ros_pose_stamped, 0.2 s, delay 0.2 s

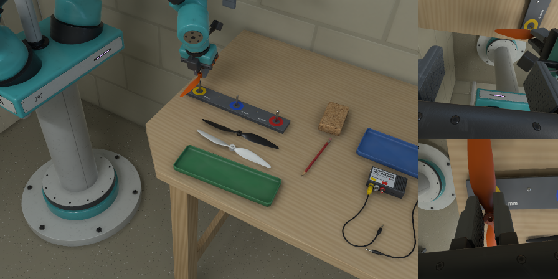R 566 125 892, -5 32 -95, 99 16 0, 15. L 598 259 1080, 0 0 -100, 0 -100 0, 94. Camera 1141 -768 1658, -37 61 -71, 84 54 3
right_pose: {position: {x: 0.5659, y: 0.1245, z: 0.8917}, orientation: {x: -0.638, y: -0.752, z: -0.108, w: 0.125}}
right_gripper: {position: 0.0149}
left_pose: {position: {x: 0.5977, y: 0.2588, z: 1.0801}, orientation: {x: 1.000, y: 0.000, z: 0.000, w: 0.001}}
left_gripper: {position: 0.0940}

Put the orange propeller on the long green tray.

right_pose: {position: {x: 0.6263, y: 0.0658, z: 0.9032}, orientation: {x: -0.772, y: -0.614, z: -0.129, w: 0.104}}
right_gripper: {position: 0.0005}
left_pose: {position: {x: 0.5977, y: 0.2585, z: 1.0801}, orientation: {x: 1.000, y: 0.000, z: 0.000, w: 0.001}}
